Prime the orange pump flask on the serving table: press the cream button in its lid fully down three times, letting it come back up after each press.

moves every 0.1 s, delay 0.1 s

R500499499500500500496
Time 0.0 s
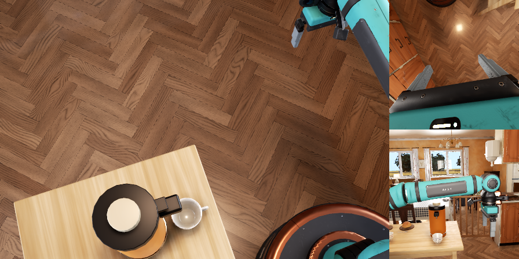C569 R573736401500600500405500469110

R497498496501499501500
R491496492501498502489
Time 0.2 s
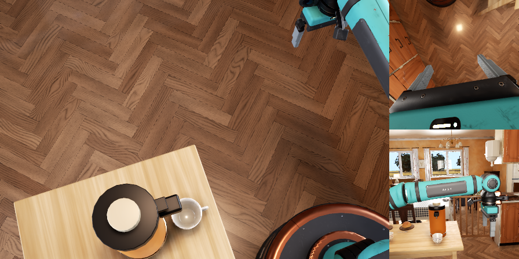C569 R573736401500600500405500469106

R481492483503495503500
R469488474504492505488
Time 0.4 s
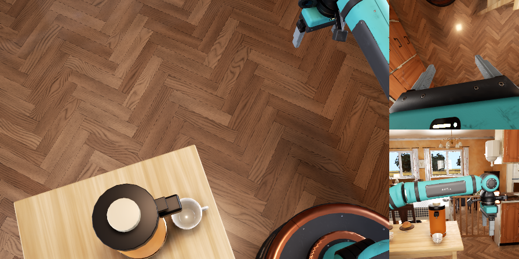C569 R571736400499600501405499468096

R459485465506489507500
R452483458507487509488
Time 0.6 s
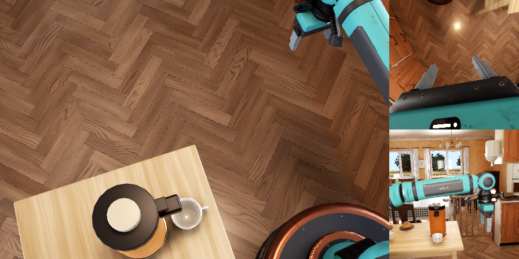C569 R566734396496600503407498463084

R448483454508486510500
R446483451508486510488
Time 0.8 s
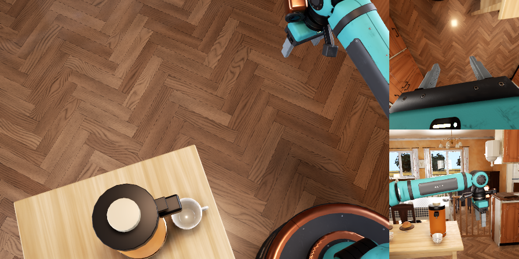C569 R558732390492599507410495456072

R446484450508486510500
R446485448507486510487
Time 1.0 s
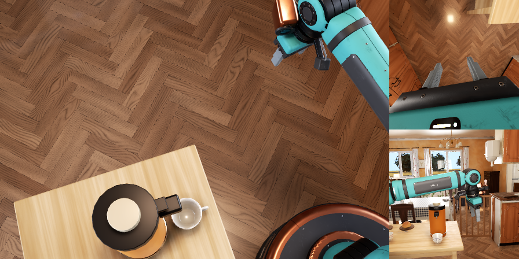C569 R549729382486598511414493449060

R446485448507486511500
R447485447507485511488
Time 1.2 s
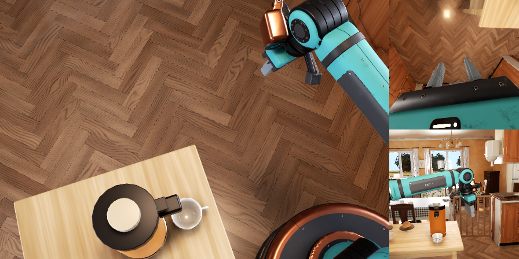C569 R540727374480597513419491442047

R447486446508485511500
R447487445508485511488
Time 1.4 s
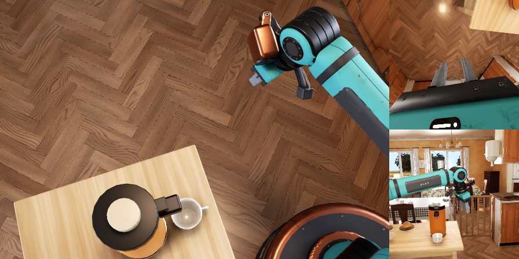C569 R532725366474595516424490436035

R447488445508485511500
R448489445507485511487
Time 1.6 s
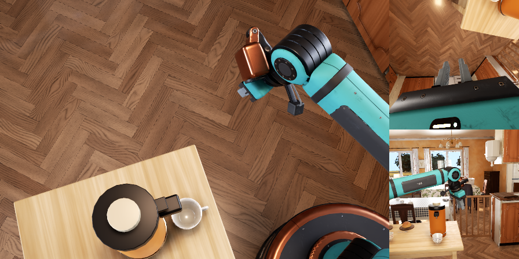C569 R523723358467593518430489429023

R449490444507485510500
R449491443507486510490
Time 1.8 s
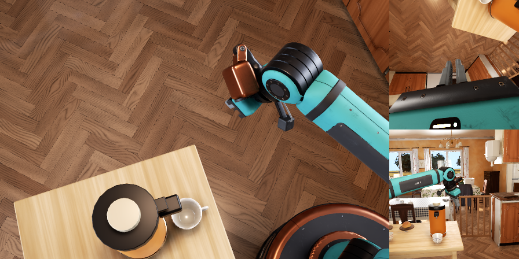C569 R515721349461590519437489423010

R449492443507486510500
R449492442507485511500
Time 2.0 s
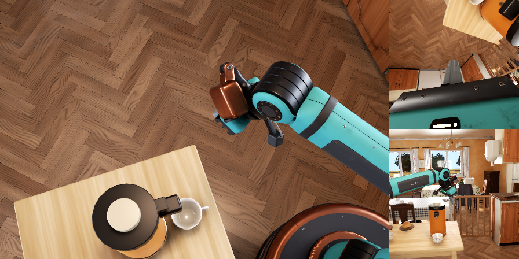C569 R506720341455587519444489418000

R449493442507485511500
R449494442508485511500
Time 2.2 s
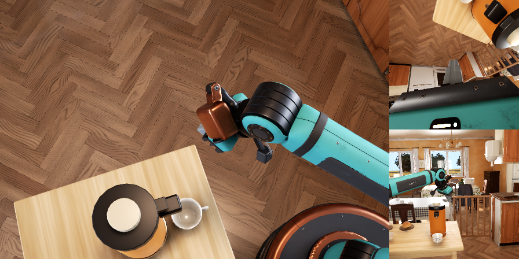C569 R498719332449584519451490414000

R450496442508485511500
R450498441507485511500
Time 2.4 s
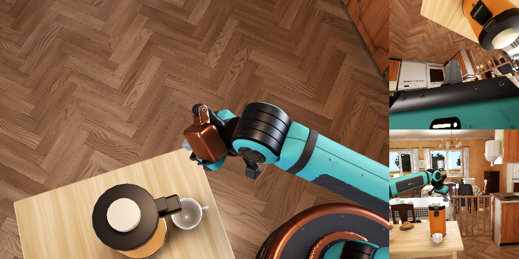C569 R490718323443580519458492409000

R452499442507485510500
R453501444507486510500
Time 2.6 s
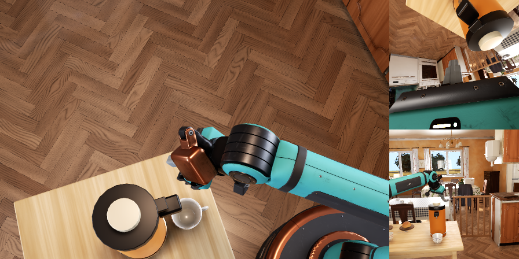C569 R481718314438576517466494406000

R457502450506487509500
R463504456505488508500
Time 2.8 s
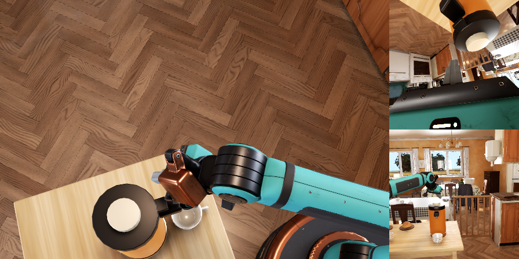C569 R474718305433572516474496404000

R471504465504490506500
R480503474503493505500
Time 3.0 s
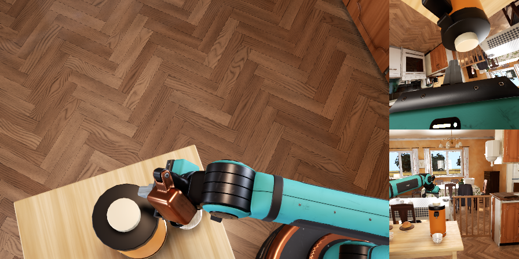C569 R468719298429569513480498402000

R488502484
R495501492501498502500
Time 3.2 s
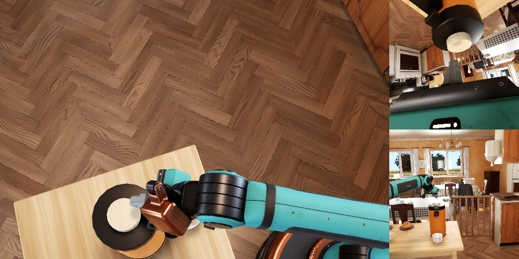C569 R464720294427567512484500401000

hold
hold
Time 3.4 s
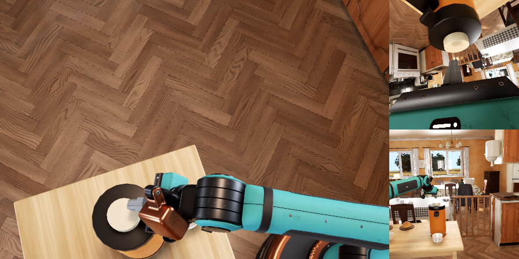C569 R463720293426567512484500401000

R501498499
hold
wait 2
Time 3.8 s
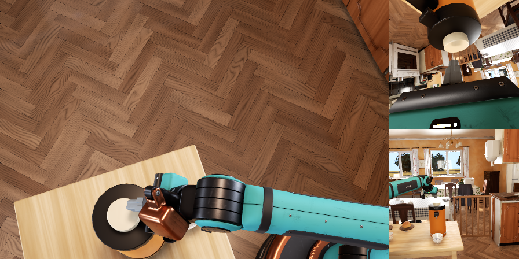C569 R463720293426566511485500401000

R502498499
R502497499
hold
R502498499
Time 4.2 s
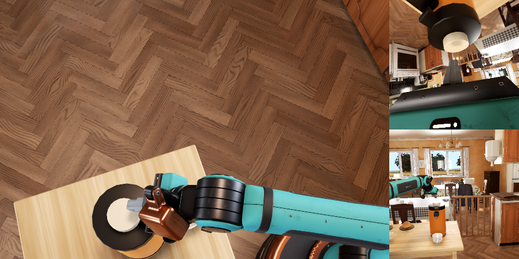C569 R463720293426566511485500401000

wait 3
R495501498
R488505496
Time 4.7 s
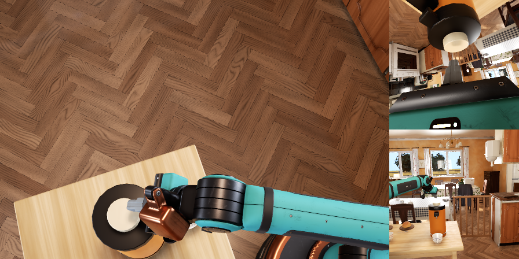C569 R463720293426566511485500401000

R482513495
R482519494
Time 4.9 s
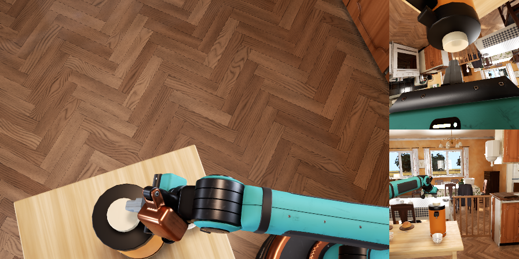C569 R462720293426566511485500401000

R487522495
R492522497
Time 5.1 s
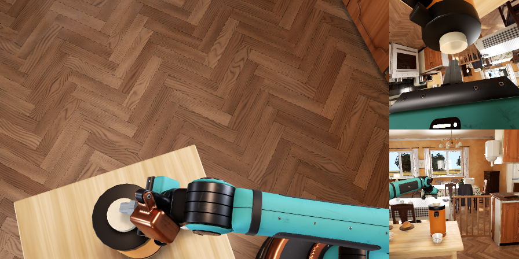C569 R458723292426567512485500401000

R497523498
R499524499
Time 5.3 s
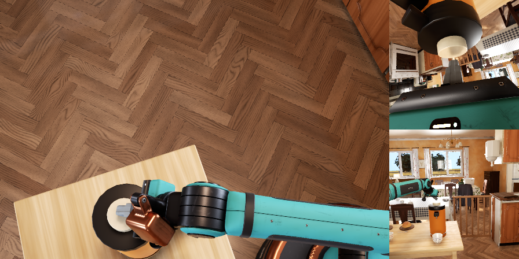C569 R456727292426566512485500401000

R501524499
R501522499
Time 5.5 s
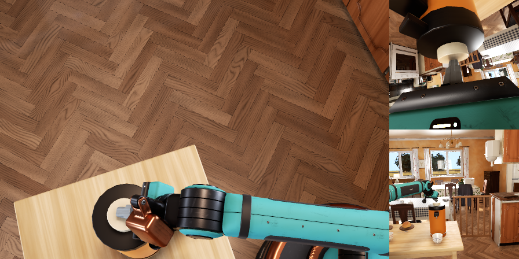C569 R456731292426566512485500401000

R502517499
hold
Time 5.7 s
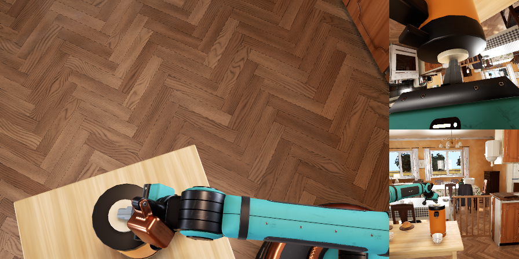C569 R456735292426566512485500401000

hold
hold
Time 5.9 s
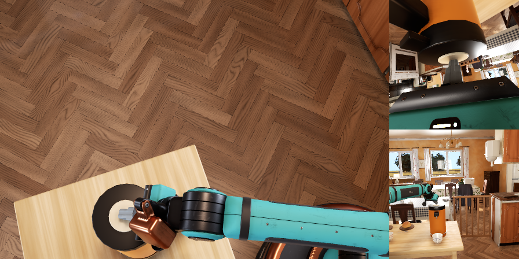C569 R457735291425565512485500401000

hold
R498499499
R498491499
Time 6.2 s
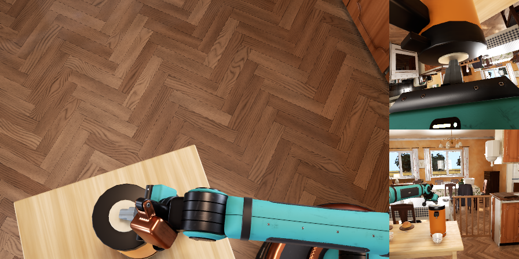C569 R457735291425565512485500401000

R499482499
R501476499
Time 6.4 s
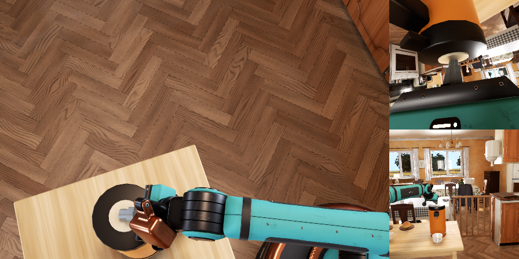C569 R456735291425566512485500401000

R502478499
R501485499
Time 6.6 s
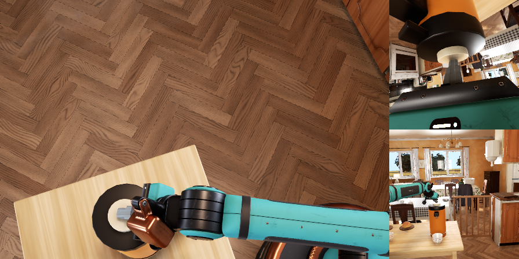C569 R456731291426566512485500401000

R501494500
R501502500
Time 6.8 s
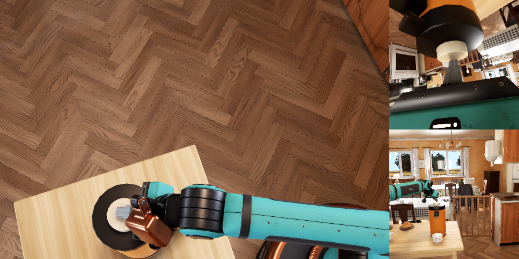C569 R456729291426566511485500401000

R502511500
R502518499
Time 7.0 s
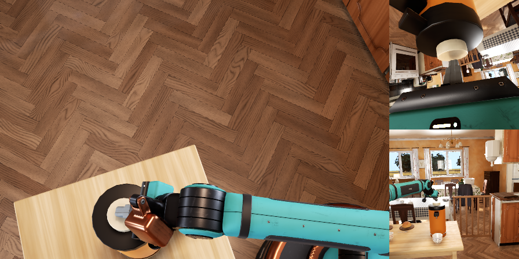C569 R456729292426566511485500401000

R502520499
R502519499
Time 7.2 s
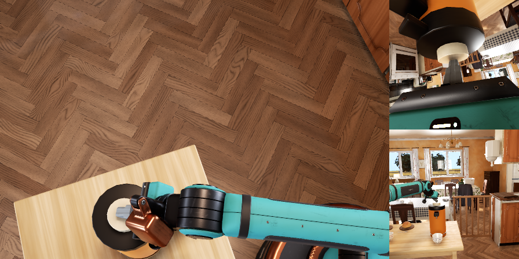C569 R456731292426566511485500401000

R501514499
R501507499
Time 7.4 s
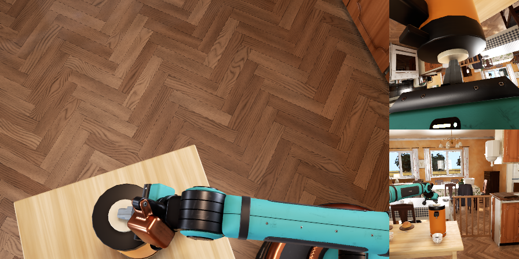C569 R456734291426566511485500401000

R500498499
R500491500
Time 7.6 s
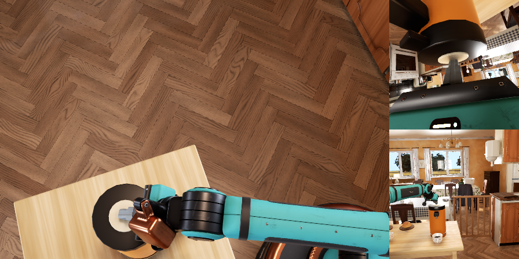C569 R456735291425566512485500401000

R500482500
R501477499
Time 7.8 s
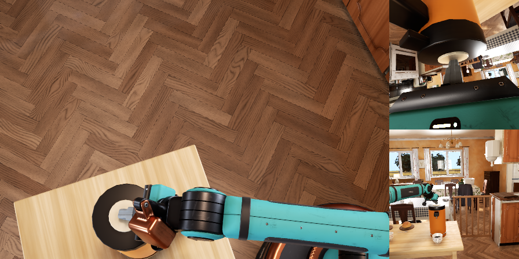C569 R456735291426566511485500401000

R501479499
R501485499
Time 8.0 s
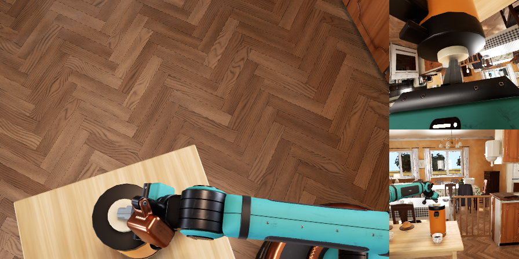C569 R456731292426566511485500401000

R501494499
R502502499
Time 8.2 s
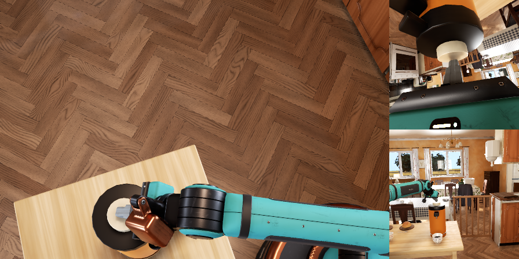C569 R456729291426566511485500401000

R501512499
R501518500
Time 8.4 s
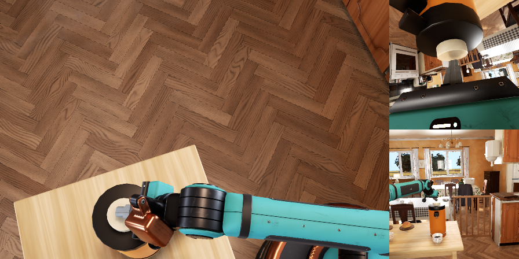C569 R456729291426566511485500401000

R501520500
R502519500
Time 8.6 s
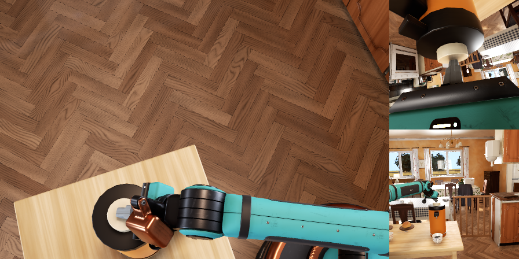C569 R456731291426566511485500401000

R502513499
hold
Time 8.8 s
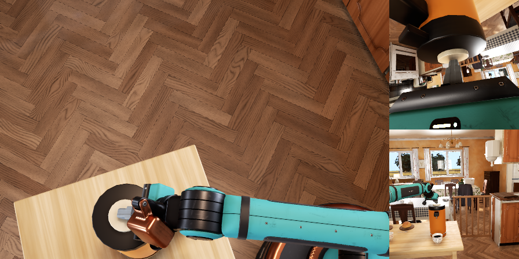C569 R456734292426566511485500401000

hold
hold
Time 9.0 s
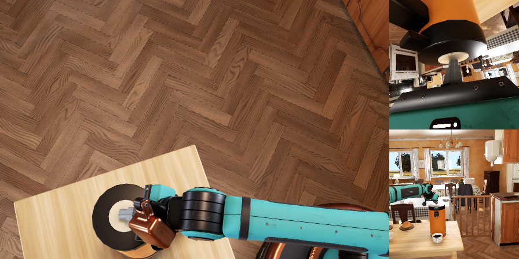C569 R456735291425566512485500401000

R500497499
R500488499
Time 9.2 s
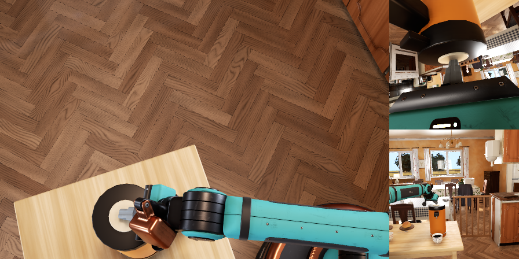C569 R456735291425566512485500401000

R502473499
R506460499500500499528
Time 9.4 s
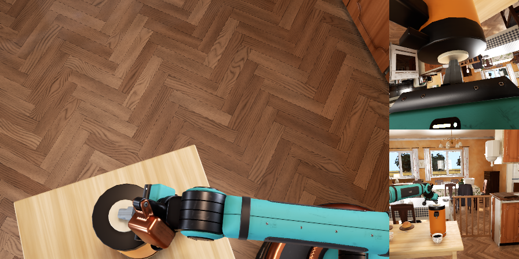C569 R456734291426566511485500401000

R513450498
R521445497500500500540
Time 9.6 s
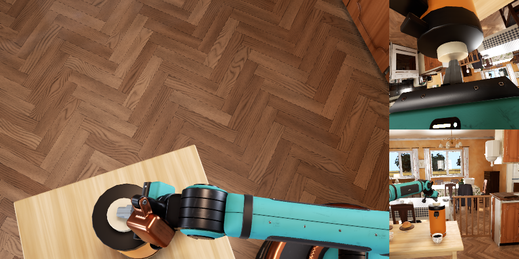C569 R457727291426566511485500401000

R533447495500500500540
R542453494500500500540
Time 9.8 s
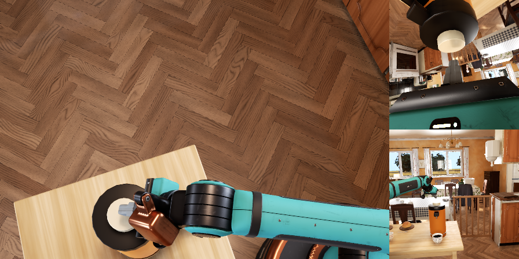C569 R460719291426567511485500401006

R548463493500500500540
R549473493500500500540
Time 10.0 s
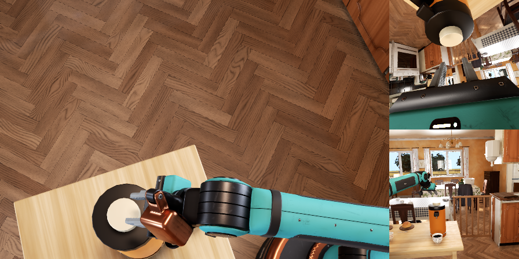C569 R467711290426567511485500401049

R542482494500500500540
R533488496500500500532
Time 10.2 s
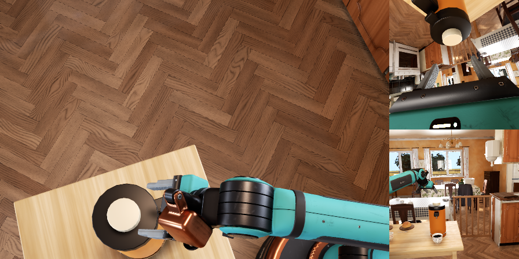C569 R474707289426566511485500401088

R520494497
hold
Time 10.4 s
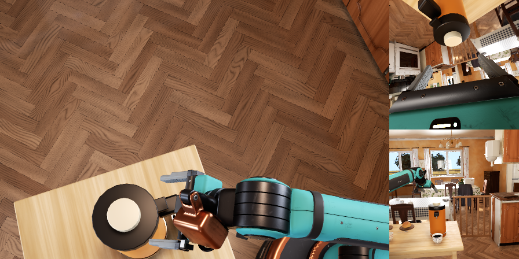C569 R480706288426566511485500401110

hold
hold
